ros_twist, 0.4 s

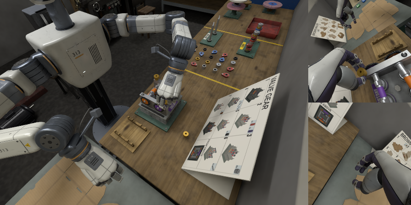R 564 -284 136, 0 0 -100, 100 5 -1, 24, tips 15 27 124, 23 66 126, 7 67 125, -9 40 66, -21 39 59. L 557 30 165, 0 0 -100, -13 99 0, 18, tips 14 -30 124, 23 -64 126, 6 -63 125, -10 -42 56, -22 -42 51. Camera 766 -271 657, -40 44 -80, 80 60 -6

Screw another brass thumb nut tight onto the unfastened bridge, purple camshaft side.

right_twist: {linear: {x: 0.000, y: 0.000, z: 0.000}, angular: {x: 0.00, y: 0.00, z: 0.00}}
right_gripper: {position: 0.024}
right_thumb: {thumb_x: 0.000, thumb_y: 0.000, thumb_z: 0.000}
right_index: {index_x: 0.000, index_y: 0.000, index_z: 0.000}
right_middle: {middle_x: 0.000, middle_y: 0.000, middle_z: 0.000}
right_ring: {ring_x: 0.000, ring_y: 0.000, ring_z: 0.000}
right_little: {little_x: 0.000, little_y: 0.000, little_z: 0.000}
left_twist: {linear: {x: -0.001, y: 0.001, z: -0.001}, angular: {x: -0.01, y: 0.01, z: -1.22}}
left_gripper: {position: 0.021}
left_thumb: {thumb_x: -0.003, thumb_y: 0.023, thumb_z: 0.004}
left_index: {index_x: 0.001, index_y: -0.019, index_z: 0.002}
left_middle: {middle_x: 0.000, middle_y: -0.013, middle_z: 0.003}
left_ring: {ring_x: 0.000, ring_y: 0.000, ring_z: 0.000}
left_little: {little_x: 0.000, little_y: 0.000, little_z: 0.000}
